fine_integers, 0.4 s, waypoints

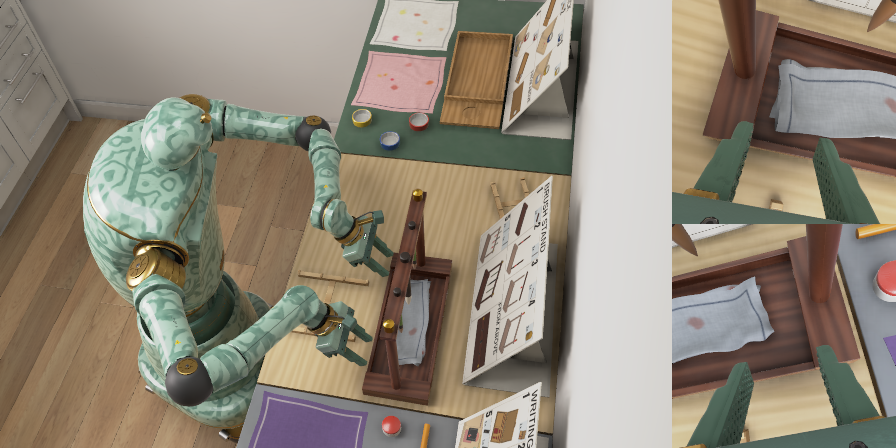R 563 -324 95, 58 -10 -81, -17 -98 -1, 50. L 608 -87 92, 57 -10 -81, -17 -99 0, 48. Base. Camera 724 -1119 1627, -13 60 -79, 99 6 -12
56290,-32356,9474,29345,-2621,9470,4992,60811,-8688,9226,29308,-2473,9361,4778,0,0,0

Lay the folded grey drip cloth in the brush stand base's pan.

49992,-31630,13263,30190,-2689,6894,5990,54496,-6960,13226,30165,-2578,6780,6032,1,-3,0
